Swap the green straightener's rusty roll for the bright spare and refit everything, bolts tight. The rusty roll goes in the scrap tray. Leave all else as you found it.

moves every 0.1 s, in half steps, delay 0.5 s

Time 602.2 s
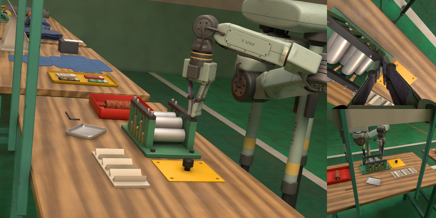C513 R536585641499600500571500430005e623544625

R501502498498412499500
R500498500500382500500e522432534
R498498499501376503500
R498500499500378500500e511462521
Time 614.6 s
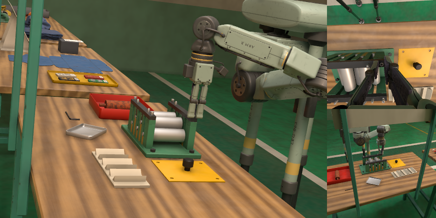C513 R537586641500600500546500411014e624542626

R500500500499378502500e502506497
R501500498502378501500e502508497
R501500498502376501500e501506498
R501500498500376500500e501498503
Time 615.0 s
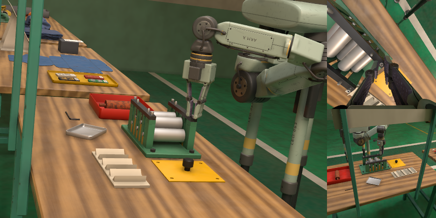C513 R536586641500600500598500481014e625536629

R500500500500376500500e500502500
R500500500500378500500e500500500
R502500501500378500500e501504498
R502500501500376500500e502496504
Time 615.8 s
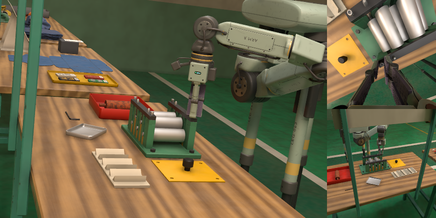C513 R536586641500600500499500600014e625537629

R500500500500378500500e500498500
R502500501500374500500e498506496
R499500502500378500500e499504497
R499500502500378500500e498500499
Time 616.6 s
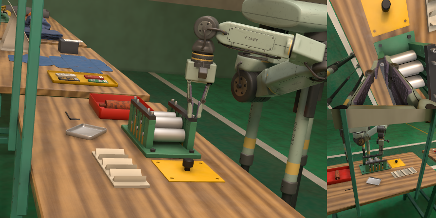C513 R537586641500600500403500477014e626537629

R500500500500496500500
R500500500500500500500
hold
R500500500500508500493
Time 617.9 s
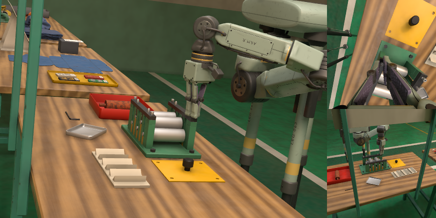C513 R537586641500600500410500456008e624545625

R500500500500620500500e500500500
R500500500500620500500e497504498
R500500500500620500500e498502499
R500500500500618500500e497498501
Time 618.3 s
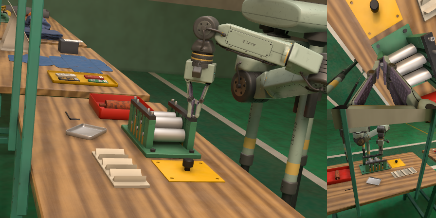C513 R537586641500600500409500541006e624545625

R500500500500620500500e497504498
R500500500501622498500e498498499
R502500501501622498500e499496502
R502500501500620500500e500502500
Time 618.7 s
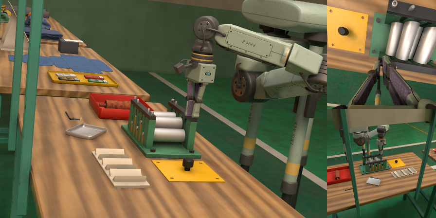C513 R537586641500600500473500596005e623545625

R502500501500622500500e501504498
R502500501500622500500e502498501
R502502501500622500500e500502500
R500502500500620500497e499506497
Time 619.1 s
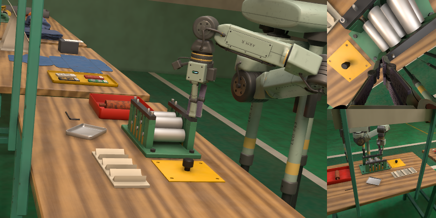C513 R536586641500600500556500583005e623545625

R504502500498622499500e502500501
R504502500498622499500e502500501
R504502500499620497500e497504498
R505504499499622497500e500500500
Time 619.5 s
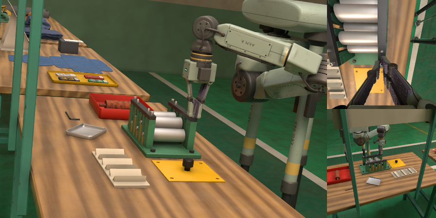C513 R536586641499600500599501511006e623545624

R504504498499616497500e495516492
R504504498498586499500
R504504498501550498507
R504506498501522498500
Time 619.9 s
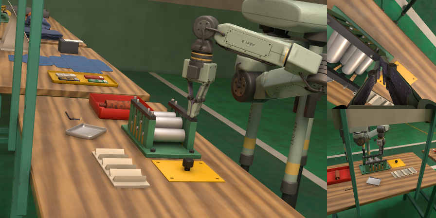C513 R536586641499600500572500431004e623546624

hold
hold
hold
R501506498498500499500
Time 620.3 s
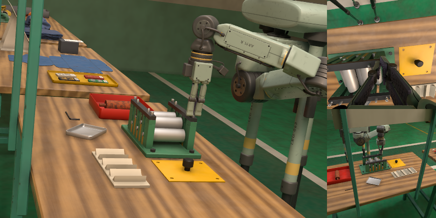C513 R536585642499600500509500400002e621549622

R501506498
hold
hold
hold
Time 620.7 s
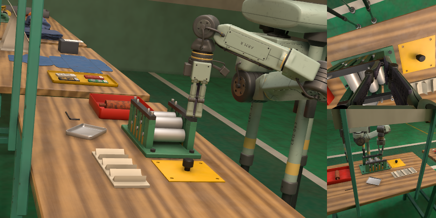C513 R536585641500600500504500400013e621550622

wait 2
R501492498
R499480497500490500500e500478507
R490478497500450500500e502454515
R484484495500408500500e502434524
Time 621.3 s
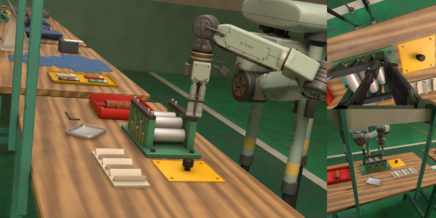C513 R536585641500600500503500400013e621550622

R478490494500384500500e498430527
R479492492500380500500e490460513
R479492492499380502500e483492497
R479492492499380502500e480502490
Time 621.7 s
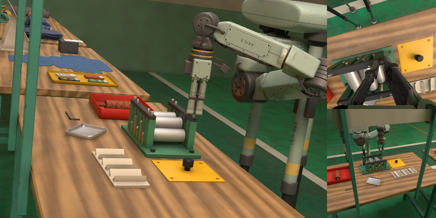C513 R536582641500600500517500401014e621545624

R475494492502380501500e476500490
R471496490502378501500e469502489
R467500489500380500500e467500489
R465500488498382499500e465502488
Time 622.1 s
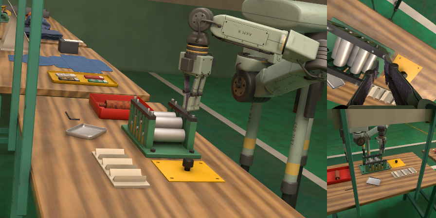C513 R531580639500600500586499448014e619536626

R465500488497382501500e467500489
R465500488499380502500e469496493
R467500489499380502500e472502493
R469500489500380500500e473498495
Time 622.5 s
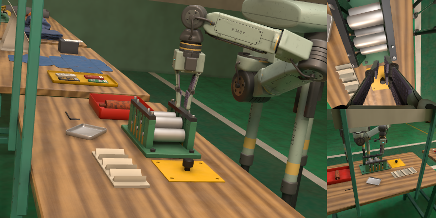C513 R525580637500600501594500533014e613536624

R469502489500380500500e474496496
R471502490499380502500e476496497
R470502492499380502500e477492500
R470502492500378500500e473498498
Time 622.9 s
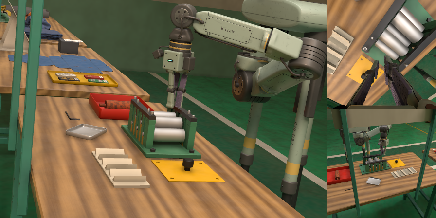C513 R518579635500600500536500593014e606536622

R474502494500380500500e475496499
R478506494500380500500e479504497
R486508496499380502500e490504497
R492512498499380502500e495504497
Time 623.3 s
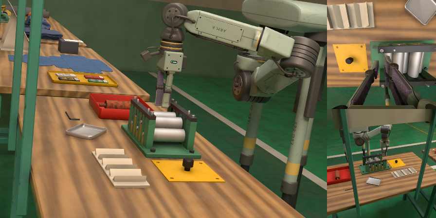C513 R512580633500600500452500588014e600535622

R496514500500380500500e496508495
R497516501500382500500e498502499
R497516501500378500500e503488507
R498512499500388500500e501496503
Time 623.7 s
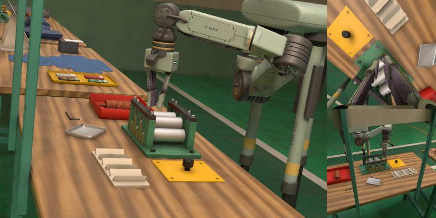C513 R507581631500600500402500520014e596535621

R500508500500428500500e499506497
Re498506496
R500500500500496500500
hold
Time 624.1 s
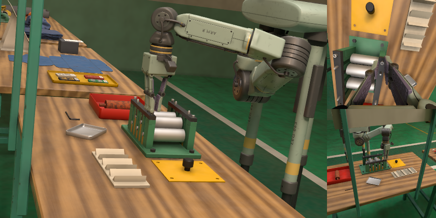C513 R506584631500600500422500438014e596535621

R500500500
hold
hold
R500500500500548500493
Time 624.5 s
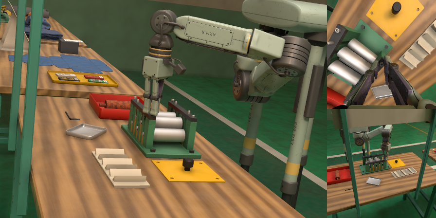C513 R506585631500600500446500416014e595535621

R500500500500594500500
R500500500500616500500
R500500500500616500500e487546483
R499500497500618500500e490532489
R499500497500618500500e497508498
R498500499500616500500e500498500
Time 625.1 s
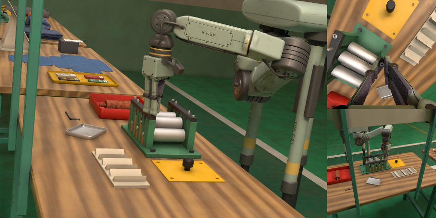C513 R506585631500600500421500439008e595539620

R498500499500616500500e500498500
R498500499500618500500e500500500
R498500499500616500500e502498501
R498500499500618500500e499508497
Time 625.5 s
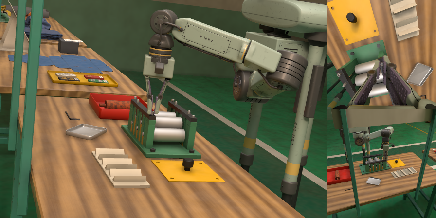C513 R506585631500600500402500520006e593545617

R500500500500616500500e500500500
R500500500500616500500e500502500
R499500502500618500500e503494502
R499500502502618501500
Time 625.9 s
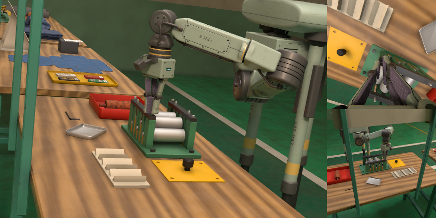C513 R506585631500600500450500587006e593545617

R499500502500616500500e500498500
R500500500500618500500e500500500
R500500500500618500500e502490504
R502500501501618498500e498502499
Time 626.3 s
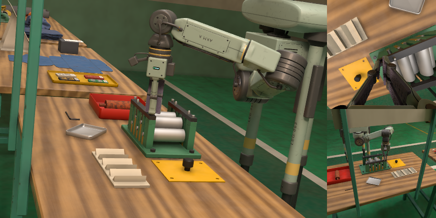C513 R506585631500600500533500594006e593545617

R502500501498618499500e497498501
R502500501500618500500e498502499
R502500501500618500500e502498501
R502500501501618498500e500500500
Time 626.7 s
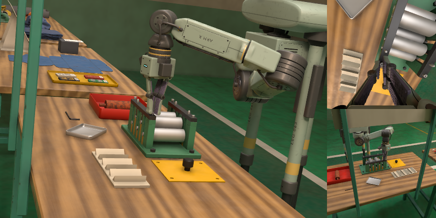C513 R506585631499600500593500538006e593545617

R502500501498618499500e498504499
R503500499498616499500e500500500
R503500499500614500500
R501500498501582498500e496514495
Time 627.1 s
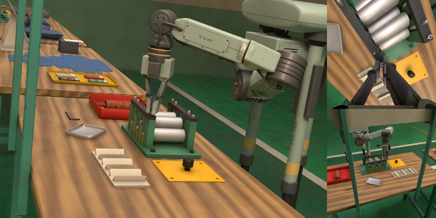C513 R506585631499600500589501455006e593545617

R501500498500540500508
R501500498500472500500
R499500497500412500500
R498500499500382500500
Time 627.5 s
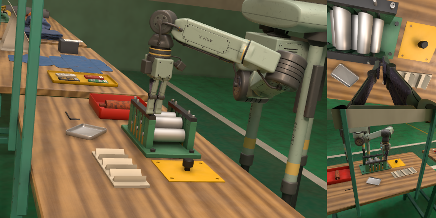C513 R506585632500600500526500403006e592546617

R499500502500378500500e510452518
R500500500500378500500
R498500499500378500500e504478509
R498500499500378500500e502492504
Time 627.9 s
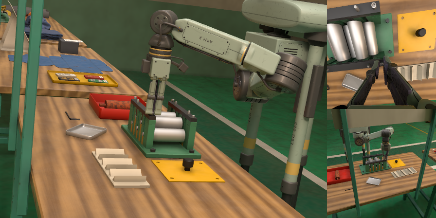C513 R506585631500600500537500407014e593545617

R501500498500380500500e501504498
R501500498500378500500e503496502
R500500500500376500500e500500500
R501500498500378500500e500502500
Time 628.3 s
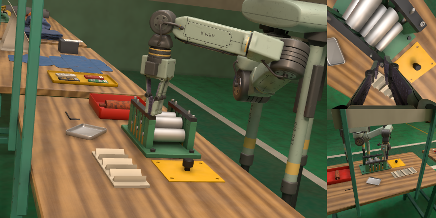C513 R506585631500600500596500472014e595537620

R501500498500378500500e503502499
R501500498500376500500e501504498
R500500500500376500500e502498501
R500500500500378500500e501504498
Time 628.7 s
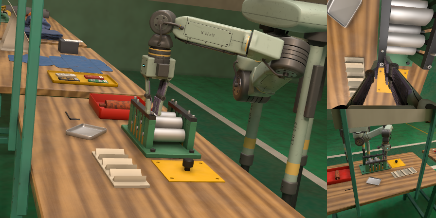C513 R506585631500600500583500556014e595536621

R502500501500376500500e503494502
R502500501500378500500e503500499
R502500501498380499500e500500500
R500500500500378500500e500502500
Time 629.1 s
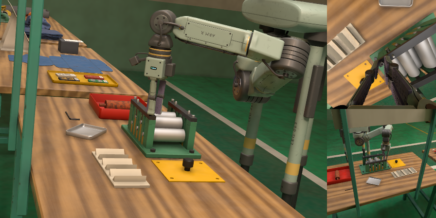C513 R506585631500600500509500600014e595537621

R500500500500374500500e501504498
R502500501500378500500e500500500
R501500503500378500500e499504497
R499500502500376500500e501494503
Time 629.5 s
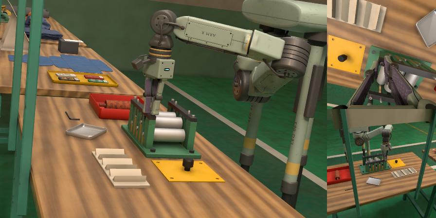C513 R506585631500600500428500570014e595537621

R499500502500376500500e500500500
R500500500500376500500e501490505
R500500500500386500500
R500500500500428500500
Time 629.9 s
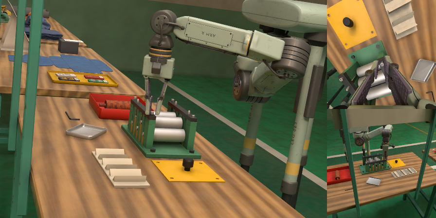C513 R506585631500600500401500487014e595537620

R499498502500472500500
hold
R500500500500500500500
hold
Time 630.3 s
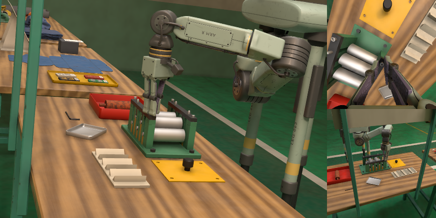C513 R506586631500600500446500416014e596534622

R500500500500508500493
R500500500500548500500
R500502500500592500500e493542480
R501502498500616500500
R501502498500620500500
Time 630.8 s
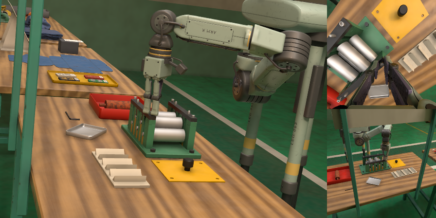C513 R506585632500600500457500410014e596532623

R501500498500618500500
R499502497500620500500e492526490
R498502499500622500500e496514495
R498502499500620500500e500500500
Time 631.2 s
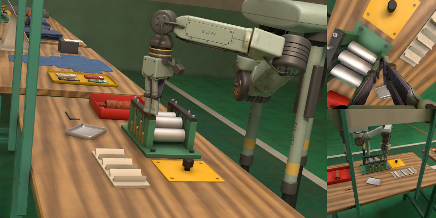C513 R506585632500600500422500437006e595539620

R498502499500618500500e500502500
R498500499500620500500e497506498
R498500499500622500500e498502499
R500502500500618500500e498502499
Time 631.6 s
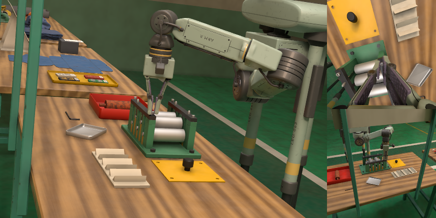C513 R506585631500600500402500519006e593545617

R500502500500622500500e502498501
R500502500500622500500e500500500
R500502500500620500500e502496501
R499500502500620500500
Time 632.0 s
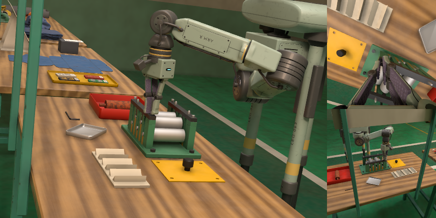C513 R506585631500600500451500587005e593545617

R500500500500620500500e500500500
R500502500500622500500e500502500
R502502501500618500500e501492503
R502502501501620498500e498502499
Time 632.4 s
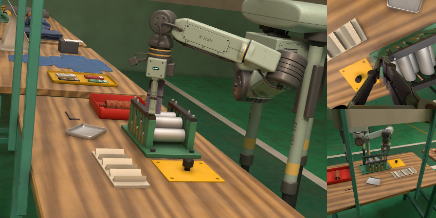C513 R506585631500600500536500593005e593545617

R502502501498620499500e501492503
R502502501498622499500
R502502501500618500500e500500500
R502502501501618498500e500500500
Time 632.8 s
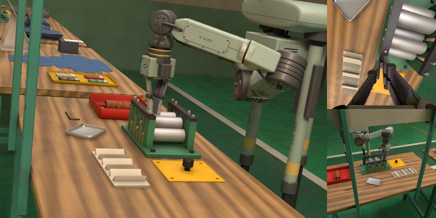C513 R506585631499600500594501533005e593545617

R503502499500622500500e497510498
R501502498500612500500e500502500
R501502498500582500500
R501500498498540499508
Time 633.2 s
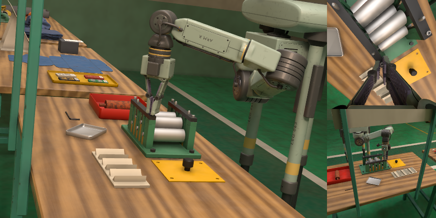C513 R506585631500600500586500449005e593546617

R501500498498472499500
R500500500500412500500e507466511
R500500500500382500500
R498500499500380500500
